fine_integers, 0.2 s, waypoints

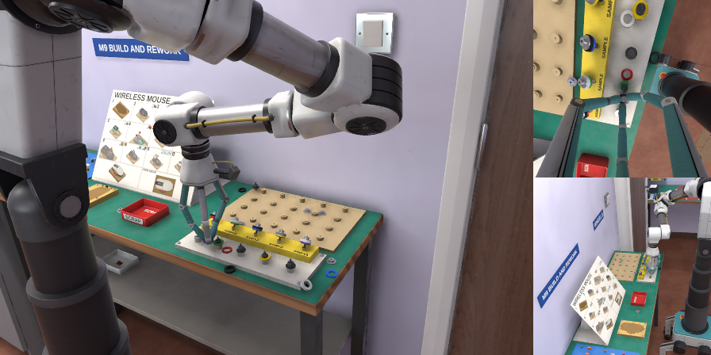R 327 -3 36, 5 3 -100, -96 26 -4, 11, tips 0 -8 199, 14 8 199, -9 6 200. Camera -267 -622 545, 73 55 -40, 58 -81 -5
32666,-293,3580,-18760,24480,-139,1056,0,-798,19926,1420,765,19904,-913,602,19959

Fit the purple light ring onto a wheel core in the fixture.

33612,-11916,9580,-18753,24494,-131,0,0,91,19622,408,262,19594,82,-93,19557
